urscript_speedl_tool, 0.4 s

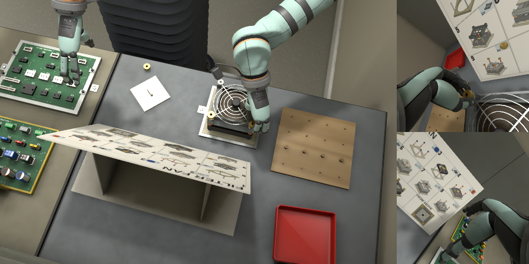R -252 688 459, 0 100 0, -25 0 -97, 81, tips 13 -10 103, 18 89 104, 3 90 105. L 131 834 379, -1 100 1, -38 -1 93, 13, tips 14 -26 105, 21 -52 105, 5 -51 105. Base. Camera 933, 0 92 39, 100 0 0

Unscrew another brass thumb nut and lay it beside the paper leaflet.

speedl(in_tool([-0.001, 0.003, 0.001, 0.00, 0.00, 0.00]), a=5) # right
rq_move(0) # right
set_thumb([0.000, 0.000, 0.000]) # right
set_index([0.000, 0.000, 0.000]) # right
set_middle([0.000, 0.000, 0.000]) # right
speedl(in_tool([0.002, -0.001, 0.001, 0.00, 0.00, -0.18]), a=5) # left
rq_move(201) # left
set_thumb([-0.008, 0.036, 0.011]) # left
set_index([0.003, -0.026, 0.005]) # left
set_middle([0.000, -0.020, 0.005]) # left
set_base([0.000, 0.000, 0.002])
